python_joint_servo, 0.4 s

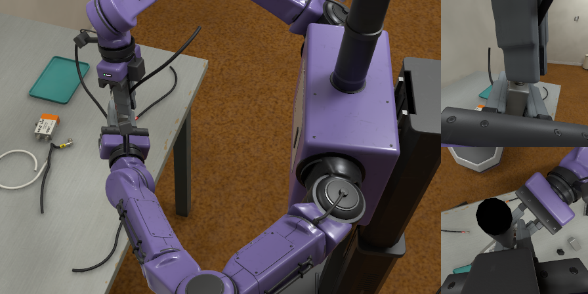R joints 116 14 85 78 -22 -111 -66, 481 32 1152, -8 16 -98, 23 96 13, 11. L joints 102 54 65 117 61 -23 23, 506 4 1109, 31 -95 0, -92 -30 -26, 24. Torso joints 765. Camera 231 833 2049, 4 -63 -78, -99 -11 4
right.servo_j([2.027, 0.245, 1.490, 1.361, -0.379, -1.929, -1.151])
right.gripper.move(0.011)
left.servo_j([1.777, 0.950, 1.133, 2.037, 1.069, -0.405, 0.399])
left.gripper.move(0.024)
torso.move(0.765)

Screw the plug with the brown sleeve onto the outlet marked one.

right.servo_j([2.155, 0.437, 1.359, 1.656, -0.595, -1.388, -0.452])
right.gripper.move(0.000)
left.servo_j([1.772, 0.953, 1.137, 2.040, 1.074, -0.405, 0.395])
left.gripper.move(0.000)
